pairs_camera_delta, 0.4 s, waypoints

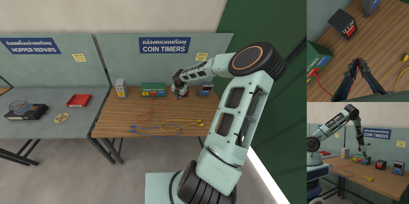R 208 -37 854, 18 40 90, 84 42 -36, 11. Base. Camera 706, 0 -71 -70

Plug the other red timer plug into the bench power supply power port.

position x=+62 y=-35 z=+44 rotation rx=+14.5 ry=-11.1 rz=-19.1 grip=-11 | base forward=+0 left=+0 turn_left=+0.0
